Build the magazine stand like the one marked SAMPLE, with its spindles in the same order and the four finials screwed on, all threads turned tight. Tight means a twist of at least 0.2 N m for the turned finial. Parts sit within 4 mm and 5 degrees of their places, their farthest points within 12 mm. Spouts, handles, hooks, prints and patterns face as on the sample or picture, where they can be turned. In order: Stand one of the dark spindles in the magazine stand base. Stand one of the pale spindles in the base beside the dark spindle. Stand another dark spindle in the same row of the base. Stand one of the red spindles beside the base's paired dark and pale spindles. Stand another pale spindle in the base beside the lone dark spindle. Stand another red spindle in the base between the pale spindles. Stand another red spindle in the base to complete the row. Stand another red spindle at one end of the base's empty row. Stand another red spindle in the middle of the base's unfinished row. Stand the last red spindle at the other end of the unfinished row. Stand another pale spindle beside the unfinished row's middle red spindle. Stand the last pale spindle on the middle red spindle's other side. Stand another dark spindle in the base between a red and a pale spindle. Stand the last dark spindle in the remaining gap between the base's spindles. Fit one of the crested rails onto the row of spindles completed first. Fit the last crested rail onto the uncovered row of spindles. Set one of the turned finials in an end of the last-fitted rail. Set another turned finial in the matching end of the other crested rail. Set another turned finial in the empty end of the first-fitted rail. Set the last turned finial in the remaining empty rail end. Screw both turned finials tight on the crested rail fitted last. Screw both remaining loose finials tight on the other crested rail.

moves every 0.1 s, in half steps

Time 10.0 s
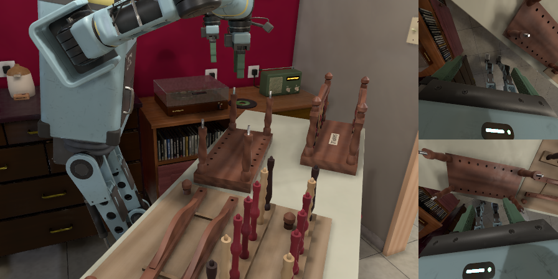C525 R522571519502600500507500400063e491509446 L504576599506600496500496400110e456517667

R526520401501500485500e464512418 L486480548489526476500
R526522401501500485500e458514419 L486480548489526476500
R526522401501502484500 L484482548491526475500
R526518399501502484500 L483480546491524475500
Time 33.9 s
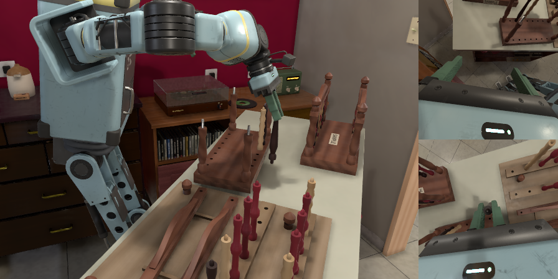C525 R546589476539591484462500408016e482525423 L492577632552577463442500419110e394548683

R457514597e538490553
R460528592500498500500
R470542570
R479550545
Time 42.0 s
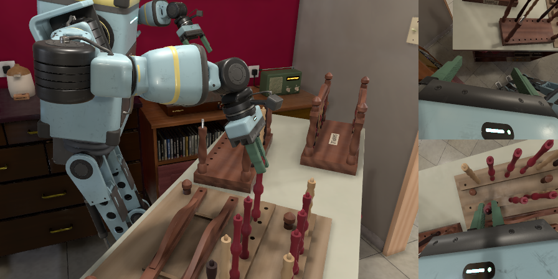C525 R531597421539591485463501407015e441538395 L492577632552577463442500419110e394548683

R526464597500490498500
R522476606500488500500
R520482606500488500500
R518488607500488500500e569468537
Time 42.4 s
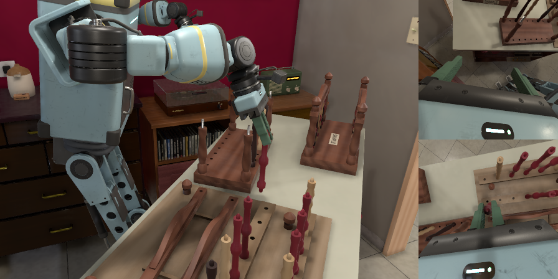C525 R536591442540591487470500404015e455532401 L492577632552577463442500419110e394548683

R521492608502488500500
R525492607502488500500
R528492606500488500500
R534494605500488500500
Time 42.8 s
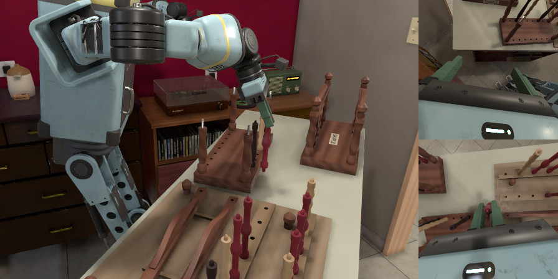C525 R540589462541591491478500403015e470526411 L492577632552577463442500419110e394548683

R540494602500488500500e570478569
R547492598502488500500e565480574
R553490595502488500500e561486577
R556494592500488500500
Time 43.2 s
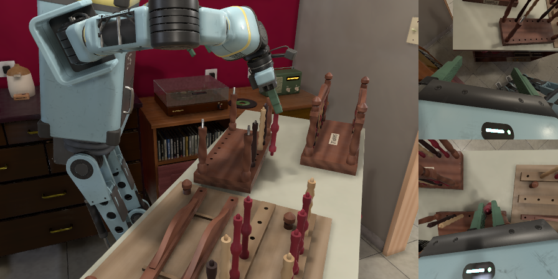C525 R551587486541591495487501401015e485522427 L492577632552577463442500419110e394548683

R558494590500488498500
R558490592500488498500
R556492592500488500500
R551494596500488500500
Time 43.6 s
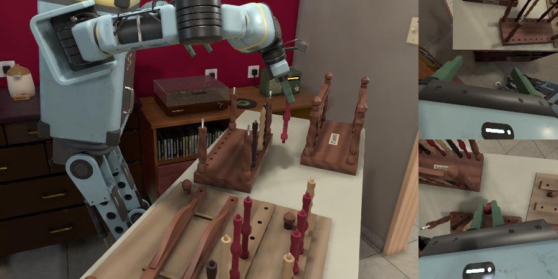C525 R563586505541591498496500400015e496523446 L492577632552577463442500419110e394548683

R543494597502488498500
R526498603502488498500
R508502605500488498500
R481510602500488500500e509500574
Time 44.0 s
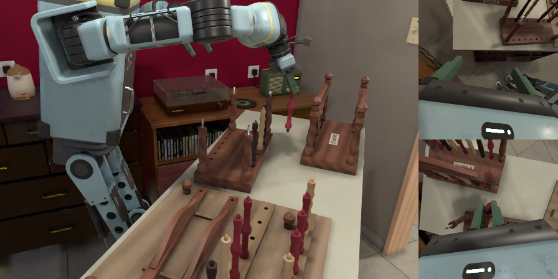C525 R569586524542591502504501400015e501525465 L492577632552577463442500419110e394548683

R461516596500488500500
R446526585500490498500
R440540572500492500500
R451550549502494500500
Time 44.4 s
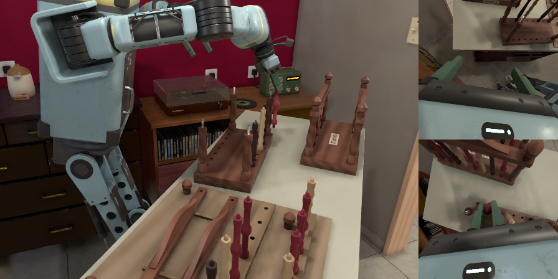C525 R560590544542591505512500401015e502526476 L492577632552577463442500419110e394548683

R467552529
R484542513
R495526503
R500514498
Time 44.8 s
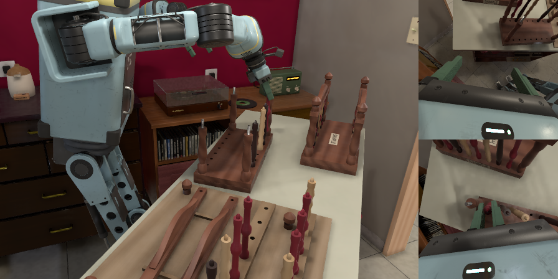C525 R554600550542591506513501401015e502530478 L492577632552577463442500419110e394548683

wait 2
R500500500
hold
R500508502498500500500
R500514502496500503500
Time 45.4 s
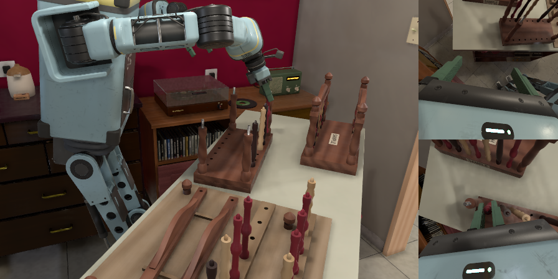C525 R554601550542591506513501401015e502531479 L492577632552577463442500419110e394548683

R500516502
R502514500500500500500
R500516500
R500518498
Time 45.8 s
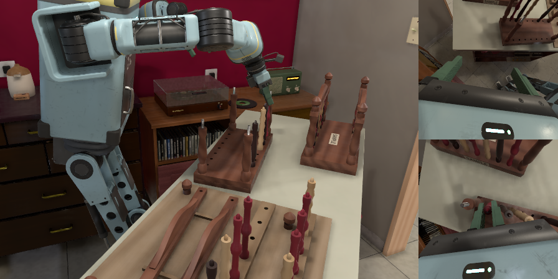C525 R554605550541591505513500401015e503533480 L492577632552577463442500419110e394548683

R500522500
R502526500
R502530500
R504530499
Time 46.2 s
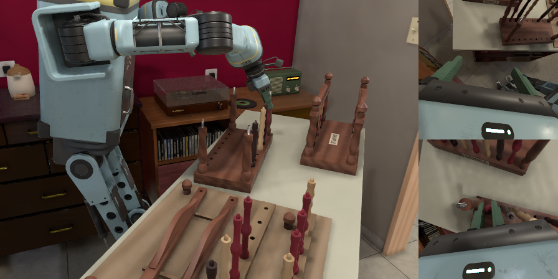C525 R554608550541591505514500401015e503535480 L492577632552577463442500419110e394548683

R504522499
hold
hold
hold
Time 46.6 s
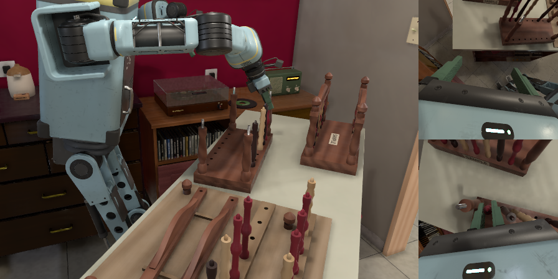C525 R555609550542590506513500401015e503535481 L492577632552577463442500419110e394548683

R497512496
R495504497498500502517
R497502496
hold
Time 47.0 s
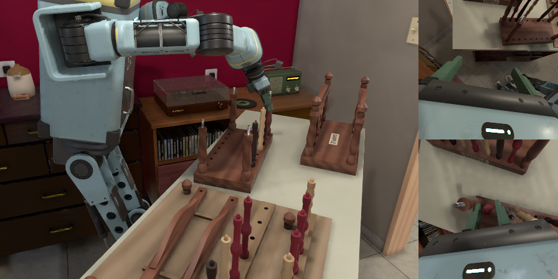C525 R554610550541591505514500401032e503536480 L492577632551577463442499419110e394548683

hold
hold
hold
hold
R500490500
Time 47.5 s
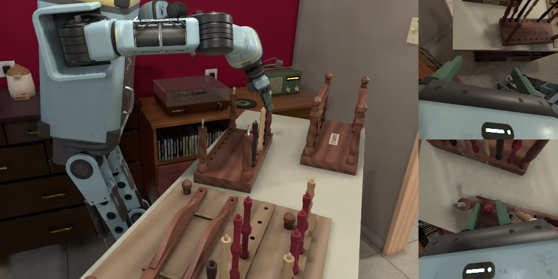C525 R554609550541591505513499401032e503535480 L492577632552577463442500419110e394548683

R500478500
R500460492
R499450478
R502446451500504502500
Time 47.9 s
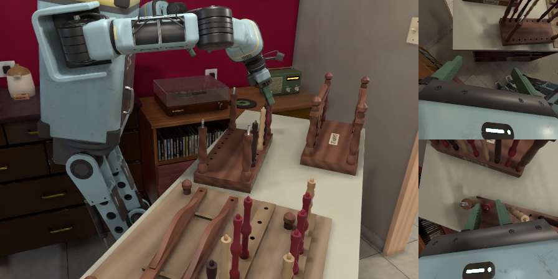C525 R554601548542591505514500401032e502531477 L492577632552577463442500419110e394548683

R502452422500508502500
R504462403500510500500
R506472394500510500500
R506484392500510500500
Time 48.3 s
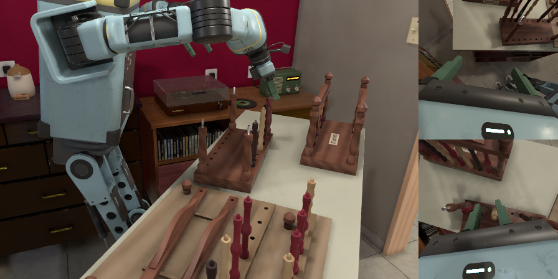C525 R555593531542591503508500400032e500525460 L492577632552577463442500419110e394548683

R506488391500512500500e474486417
R504494391500512500500e471488420
R506494391500512500500
R505498389498510502500
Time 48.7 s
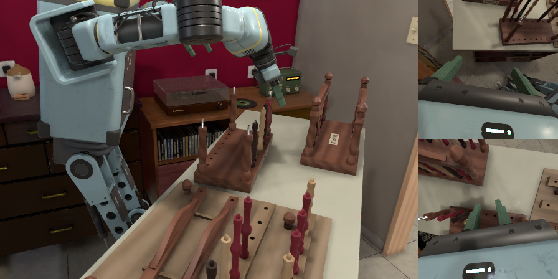C525 R556591505542591500499500400032e494523442 L492577632552577463442500419110e394548683

R505494389500510502500
R506494391500512500500
R504494391500512500500
R504492391500512500500e457500442
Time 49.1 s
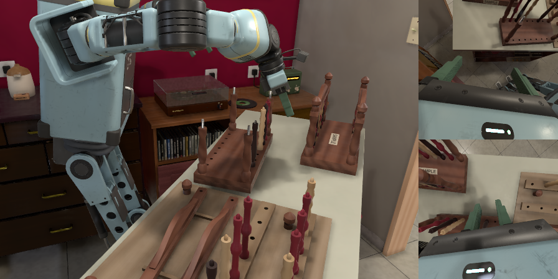C525 R557589482542591496491500400032e485524427 L492577632552577463442500419110e394548683

R505492389500512500500
R506492391498512500500
R506490391498512500500
R504492391500510500500
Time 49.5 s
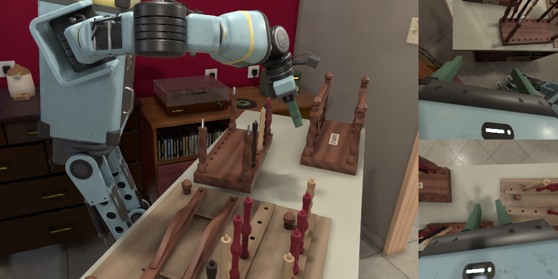C525 R558587458541591493482500402032e476525416 L492577632552577463442500419110e394548683

R503496389500510500500
R504500391500512500500e463510469
R506508391500512500500e468508476
R504518395500510500500e473512479
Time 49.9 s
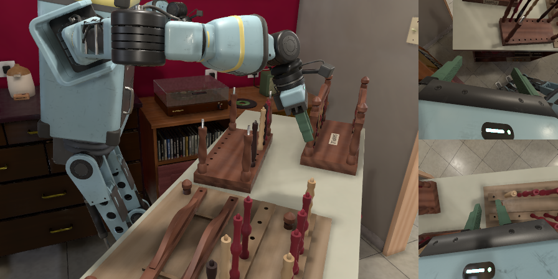C525 R559587435540591490474501403032e468528409 L492577632552577463442500419110e394548683

R504534401498508500500e480518484
R503546426498506500500
R502546453500504498500
R500542480
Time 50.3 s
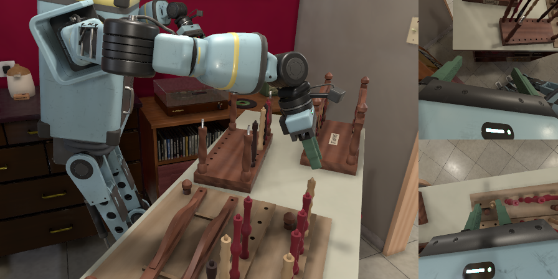C525 R560596419540591488470500405032e465532407 L492577632552577463442500419110e394548683

R499528494
R500514500
hold
hold
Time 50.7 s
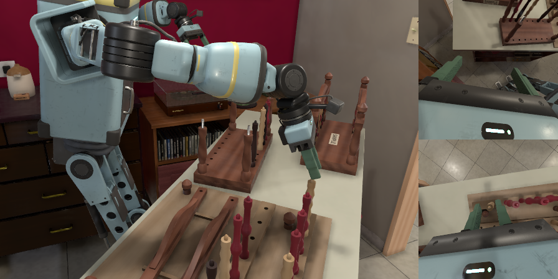C525 R560600418540591488470500405032e465533406 L492577632552577463442500419110e394548683

hold
R500508500
R500522500
R500540500
R500550500
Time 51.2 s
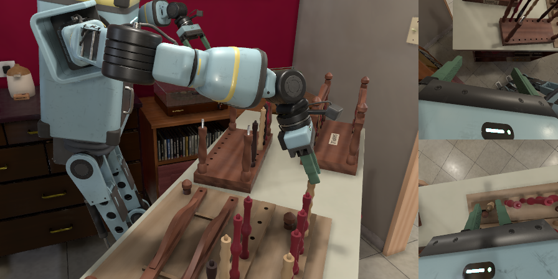C525 R560603418540591488470500405032e466535407 L492577632552577463442500419110e394548683

R500542500
R500528500
R500514500
hold
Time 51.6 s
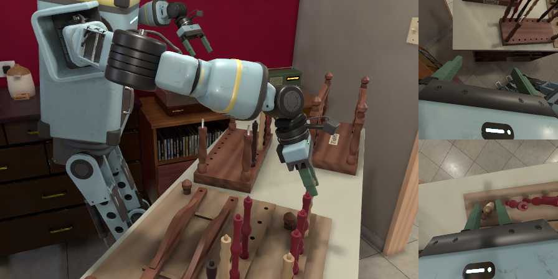C525 R560611418540591488470500405032e467537407 L492577632552577463442500419110e394548683

hold
R500498500500500500468
hold
hold
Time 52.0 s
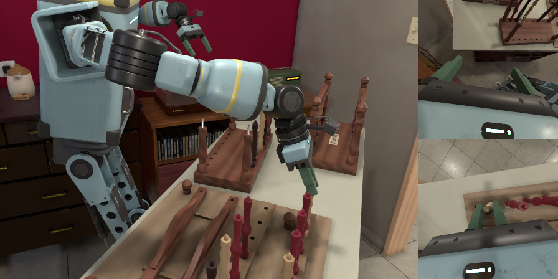C525 R560611418540591488470500405017e467537407 L492577632552577463442500419110e394548683

hold
hold
hold
R500490500
R500478502
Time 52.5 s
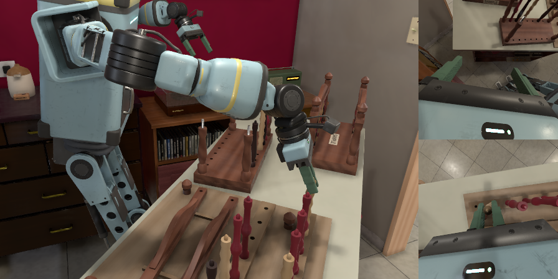C525 R560610418540591488470500405016e467537407 L492577632552577463442500419110e394548683

R501458506
R501444514
R500438541e503472504
R496444570e510470510
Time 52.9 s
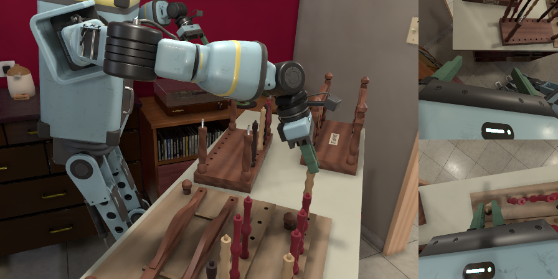C525 R560598424540591488470501405016e466533407 L492577632552577463442500419110e394548683

R493456593e520474516
R493466604
R494484608
R499486611
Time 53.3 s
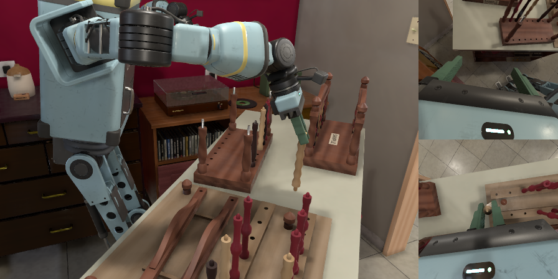C525 R558592443540591487470500405016e471528412 L492577632552577463442500419110e394548683

R501490612
R503488614e550480553
R503488612e549478559
R501490610e548482562
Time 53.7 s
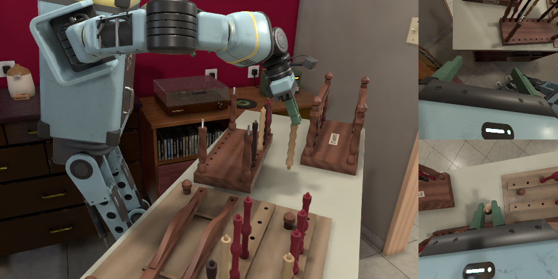C525 R559589469540591487469500405016e482524423 L492577632552577463442500419110e394548683

R495492611e544486562
R484498610e540488563
R471496606
R456506601500498500500
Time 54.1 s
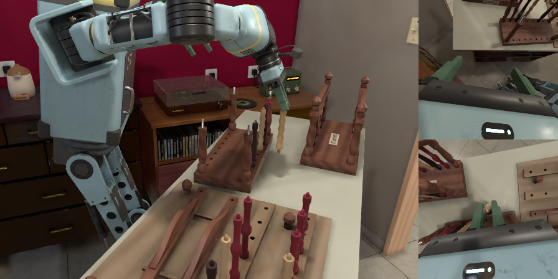C525 R555588490540591487469500405016e490521436 L492577632552577463442500419110e394548683

R441518588
R434528575
R444542553
R460550531
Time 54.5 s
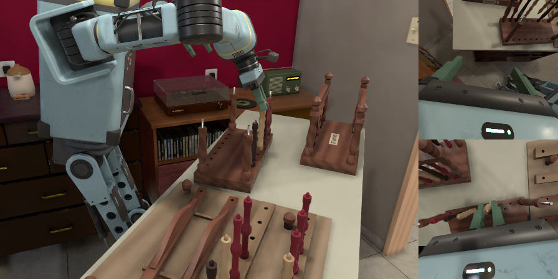C525 R542596507540591487470500405016e495522444 L492577632552577463442500419110e394548683

R480542512
R493530506
R500516500
hold
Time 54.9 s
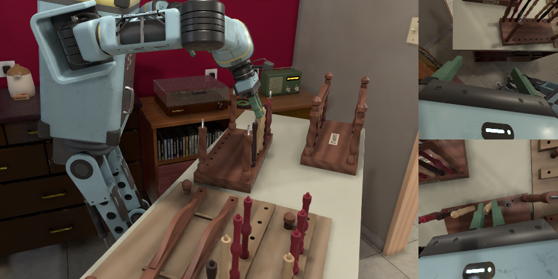C525 R540601508540591487470500405016e496526446 L492577632552577463442500419110e394548683

hold
hold
R500506502
R500512502
R500516502
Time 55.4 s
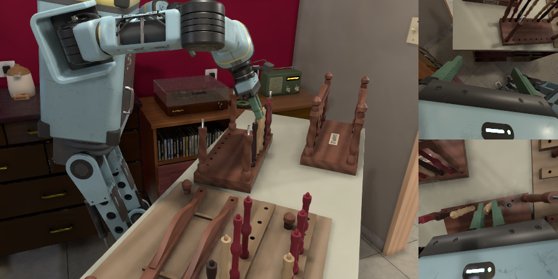C525 R540602508540591487470500405016e496527446 L492577632552577463442500419110e394548683

R500514500
R500514500
R500516500e503502505
R500522500
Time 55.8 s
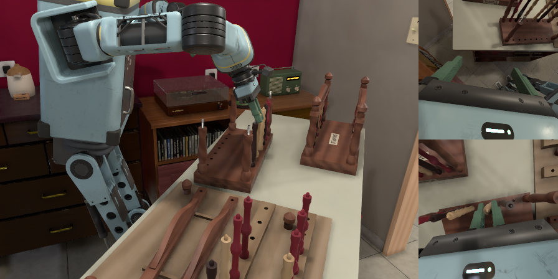C525 R540605508540591488470500405016e497528447 L492577632552577463442500419110e394548683

R500528500
R504530499
R506528499
R504524497
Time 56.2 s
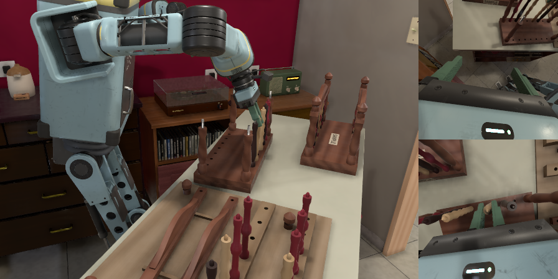C525 R540609508540591487470500405016e497529448 L492577632552577463442500419110e394548683

hold
hold
hold
R502512498
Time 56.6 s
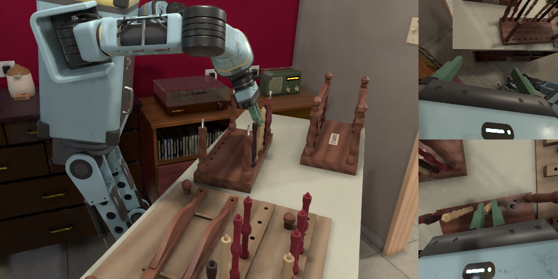C525 R540609508540591487470500405016e497530448 L492577632552577463442500419110e394548683

R500504498500500500516
R500502498
hold
hold
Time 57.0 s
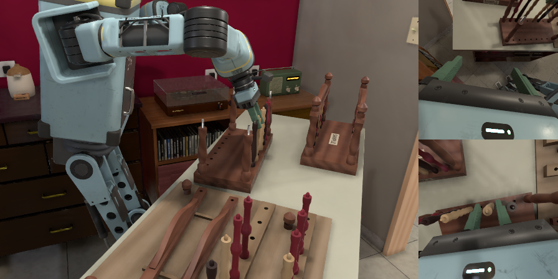C525 R540609508540591487470500405032e498530447 L492577632552577463442500419110e394548683

hold
hold
hold
R500492500
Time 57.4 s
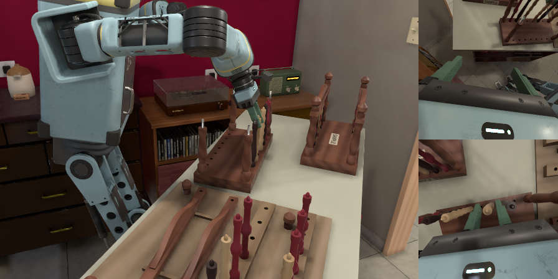C525 R540609508540591487470500405032e497530447 L492577632552577463442500419110e394548683

R500480498
R500460492
R502448479
R504444452
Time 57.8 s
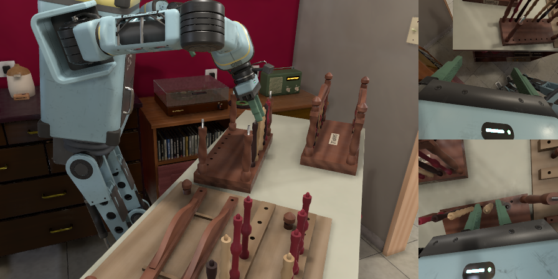C525 R540601506540591487470500405032e495525444 L492577632552577463442500419110e394548683

R509450425500502500500
R511462408
R514472399500504502500e452488428
R515482395500504502500
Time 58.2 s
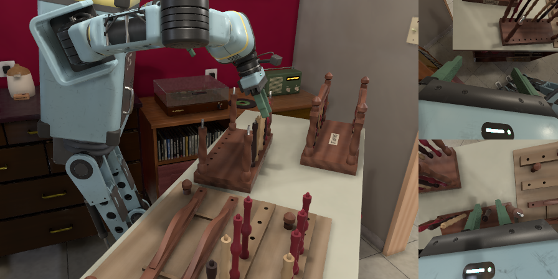C525 R543593488540591487469500405032e486522429 L492577632552577463442500419110e394548683

R514486393500504500500
R512492393
R514492393500502500500
R514492393500504500500
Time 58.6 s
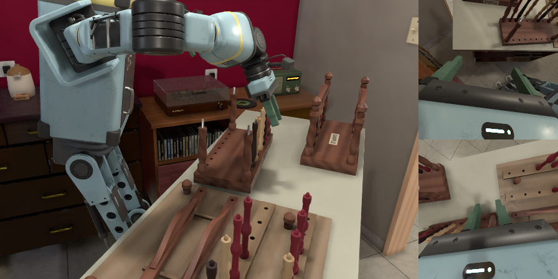C525 R546590465540591487467501406032e475524415 L492577632552577463442500419110e394548683

R514492393e450508457
R512492393498504500500e454506465
R512490393e457510468
R512492393500502500500e461514471
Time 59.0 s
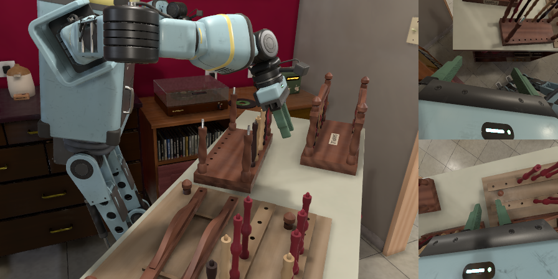C525 R548588445539591486465500406032e465526407 L492577632552577463442500419110e394548683

R514494393500504500500e466514476
R515498395e472514481
R513502395e479512486
R511520398500502500500e483514489
